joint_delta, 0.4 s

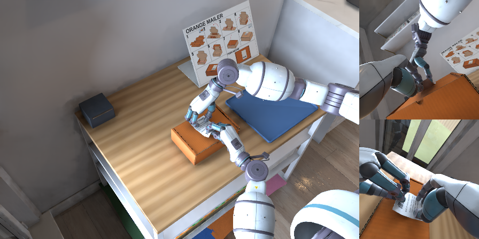R joints 66 29 -54 89 75 -71 -35, 708 -13 899, -2 -1 -100, 20 98 -1, 25, tips 21 35 153, 30 80 154, 6 80 153. L joints 18 14 -42 113 -74 -49 76, 632 -13 910, 85 5 -53, -53 -2 -85, 0, tips 22 -51 153, 30 -67 154, 6 -67 153. Torso joints 518. Base. Camera 102 578 1996, 48 -38 -79, -61 -80 1

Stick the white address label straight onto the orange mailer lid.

R493498500490501509488479t501514497i500493498m500498499 L507498502500506501493500t501492498i499507497m500502499 T498 B500500500
